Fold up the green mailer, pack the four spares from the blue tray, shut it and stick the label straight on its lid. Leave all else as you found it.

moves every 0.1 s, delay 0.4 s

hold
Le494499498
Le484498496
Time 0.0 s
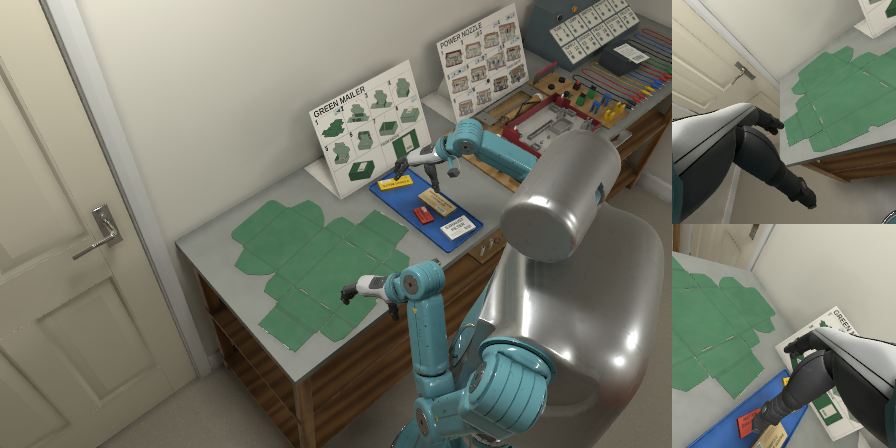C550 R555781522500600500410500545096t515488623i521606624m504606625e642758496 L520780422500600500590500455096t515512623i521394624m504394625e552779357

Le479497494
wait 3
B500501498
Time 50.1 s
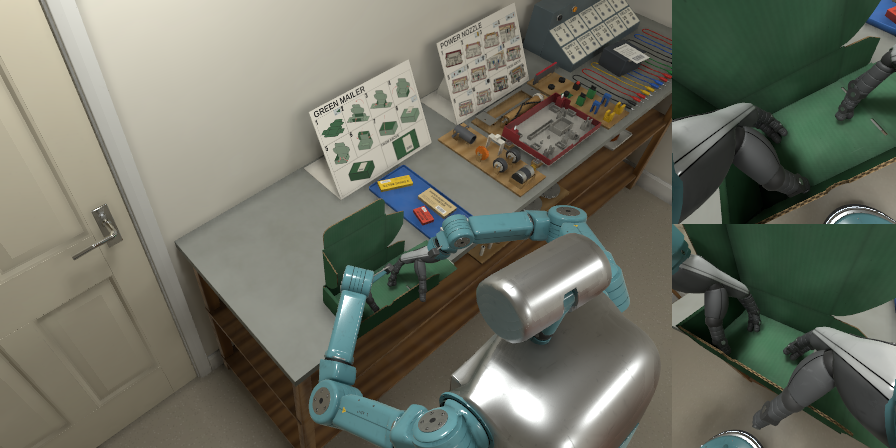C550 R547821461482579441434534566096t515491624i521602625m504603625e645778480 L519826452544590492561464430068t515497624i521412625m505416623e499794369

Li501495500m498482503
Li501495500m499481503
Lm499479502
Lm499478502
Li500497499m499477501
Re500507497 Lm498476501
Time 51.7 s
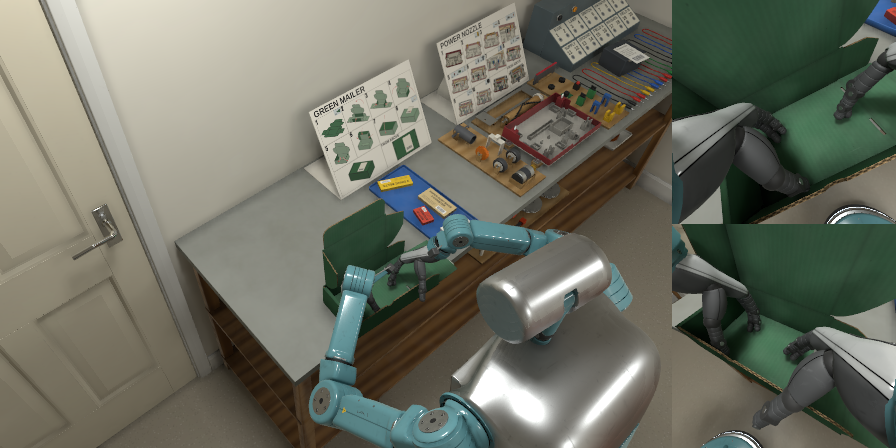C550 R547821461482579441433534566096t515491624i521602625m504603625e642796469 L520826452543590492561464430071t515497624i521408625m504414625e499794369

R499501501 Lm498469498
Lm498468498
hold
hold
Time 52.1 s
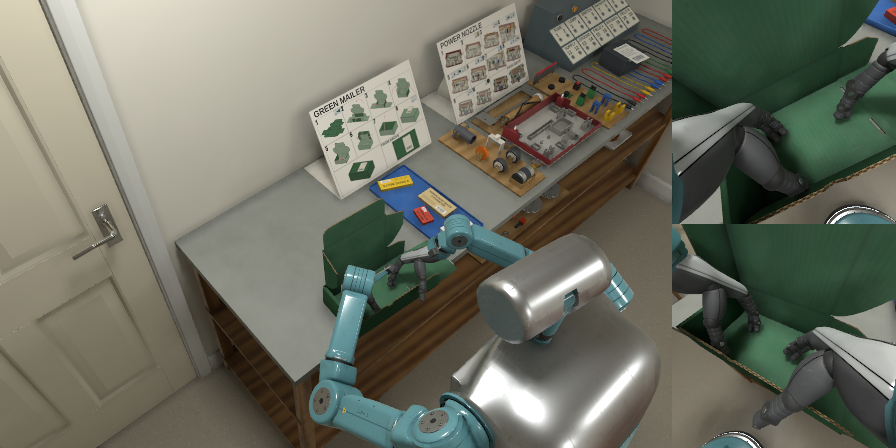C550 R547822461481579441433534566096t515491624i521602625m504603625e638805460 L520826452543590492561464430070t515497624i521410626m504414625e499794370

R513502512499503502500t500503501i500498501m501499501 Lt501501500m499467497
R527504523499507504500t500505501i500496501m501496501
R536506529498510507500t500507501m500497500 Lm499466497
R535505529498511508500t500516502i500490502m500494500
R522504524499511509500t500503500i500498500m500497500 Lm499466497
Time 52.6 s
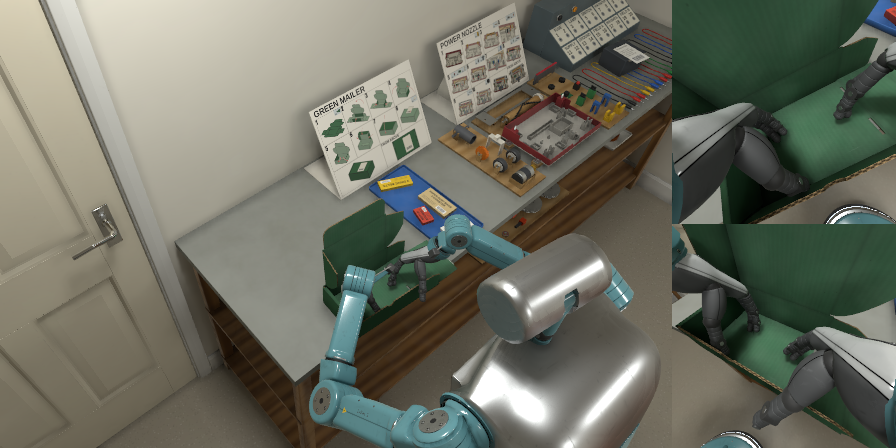C550 R547821462481579441434534567096t515491624i521602625m504603625e640805460 L520826452543590492561464430070t515497624i521410626m504413625e499794370

R507503520501511511500t500501499i500499499m500495500
R492502521503511512500t500498499m500495500 Lt500502500m499466497
R481501523505510512500i500499499m500496500 Lm498465496
R470502516506508510500t499500500m500499500
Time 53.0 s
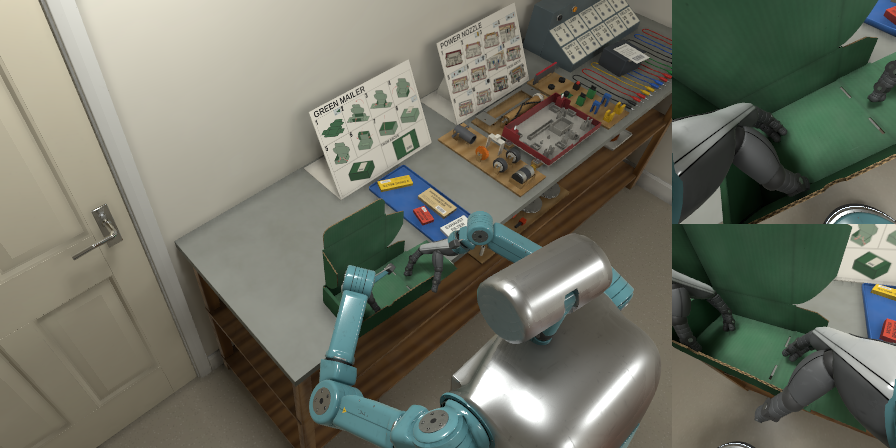C550 R561823473465575444441529575080t516502626i521595627m504598625e658804456 L520826452543590491561464430070t515496625i521410626m504413624e499794369

R464502505507507507500t500510501i500495501m500498500
R465502492506504504500t501519501i500491502m500495500 Lt500503499
R474501486505502503500t502515501i500493501m500496500 Lm499465496
R496500495503500502500t502511500i500494500m500496500
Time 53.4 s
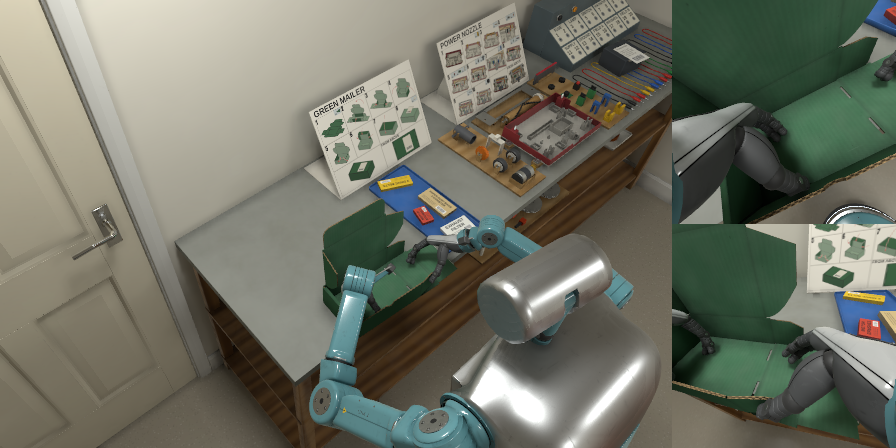C550 R556823482445570454448515584080t515499624i521595625m504593625e656809451 L520826452543590491561464430070t515496625i521410626m504412624e499794370

R519500511502499501500t501501500i500498499m500499500
R539502527502497501500t500496500i500502499m500501500 Lt500503500
R546502536503495501500t500492499m500501500
R531502542502490501500t500485499i500509499m500506500e522476523
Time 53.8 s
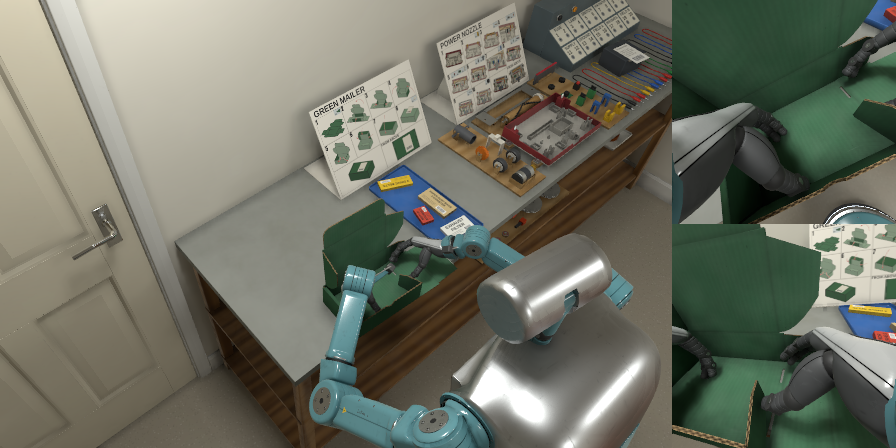C550 R545823479439569462452505587059t515514625i521587627m504589625e650812447 L520826452544590491561463430071t515497624i521410626m504412624e499794370

R510501544501485501500t500492499i500503499m500501500e495480531 Lm499464496
R492500533500483501500t500490500i500507500m500506500 Lm499465496
R483501516500484500500t500496500i500502500m500502500
R476501498500487500500t500492500i500507500m500507500
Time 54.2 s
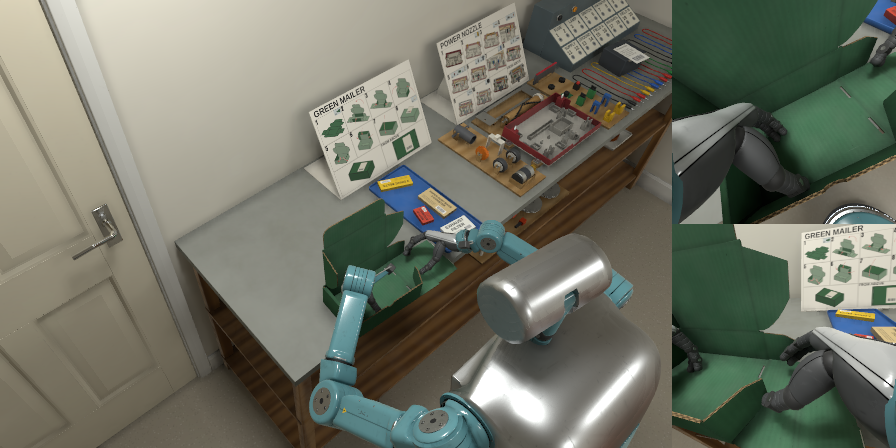C550 R560823490440570461447501585063t515510625i521588626m504589625e663804453 L520826452543590491561464430071t515497624i521410626m504412624e499794370

R476501487500492500500 Lt500503500
R488501475499497499500m500505500
R502501468498501497500
R504502470498505497500m500501500
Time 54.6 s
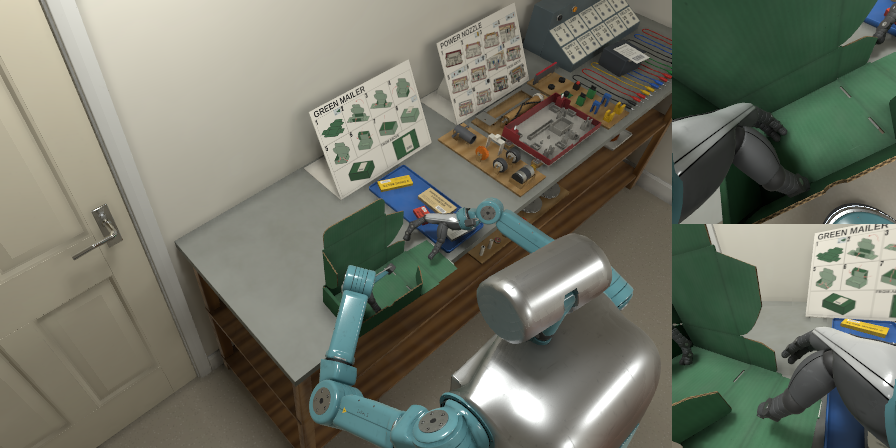C550 R557823500449569449429500570080t515500625i521594626m504594625e652800463 L520826452543590491561463430071t515497624i521410626m504412624e499794370

R495502474498508498500t500498500i501501501m500502500
R483502475499510499500
R474502476499512500500
R470501477499509501500
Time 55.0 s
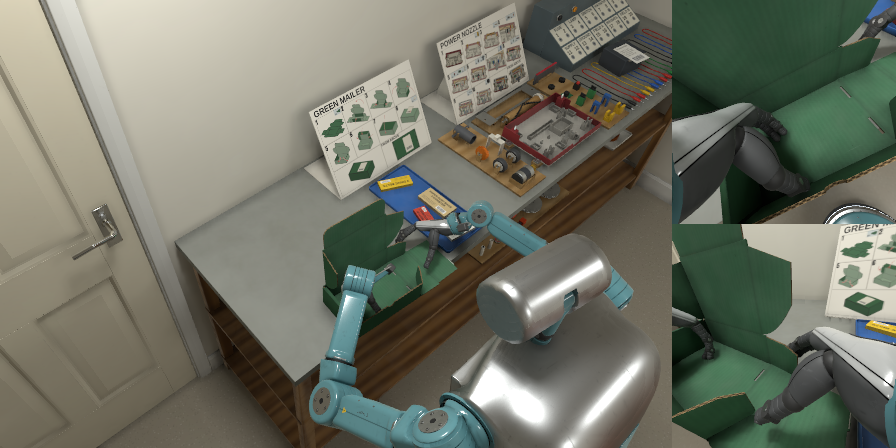C550 R555822489453570446427502568090t515495624i520601625m504599626e656802459 L520826452544590491561463430071t515497624i521410626m504412624e499794370

R469501479500504501500t501498500i502501500m500503500
R472502481500501500500t504498500i502502500
R479502487500501500500t505496499i502504499
R490500496499501500500t503496499i500502499
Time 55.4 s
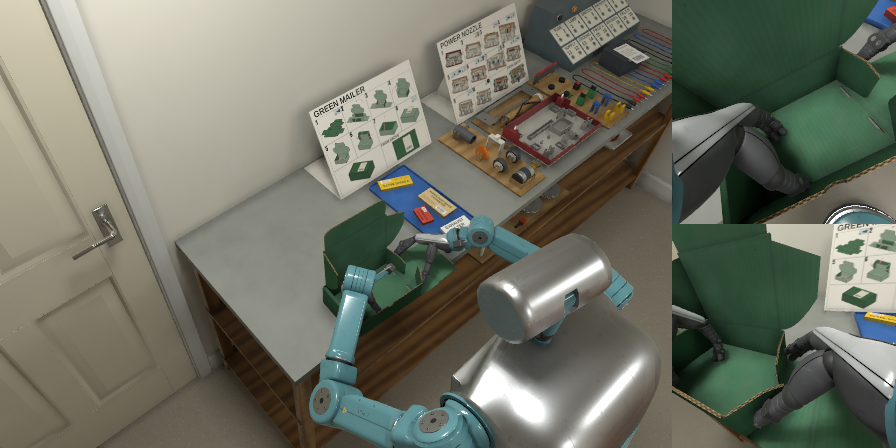C550 R548823479445570454438504579094t513492624i520602625m504601626e653808453 L520826452543590491561463430071t515497625i521410626m504412624e499794370

R501499504497502499500t502495498i499502499m501504499
R522496518492505497500t501494498i499502499m501506499
R543493529487508496500t501494498m500506499 Lm499466497
R557491526486509498500
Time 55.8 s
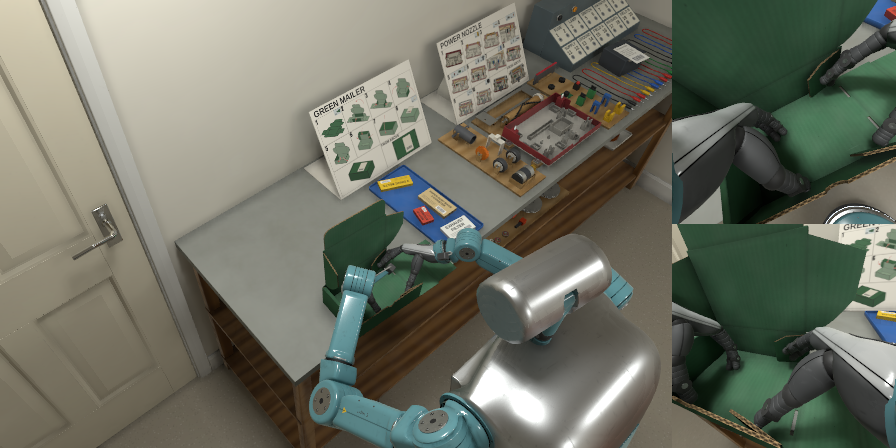C550 R539822472444569455440503580096t515491624i522603625m504602626e646811451 L520826452543590491561464430072t516497625i521410626m504411624e499794370

R561492515488507502500t499496499i500501500m499500500
R557494506491505504500t498501500m500499500 Lt499502500
R547496501493504504500t498503501
R527498499 Lt499502499
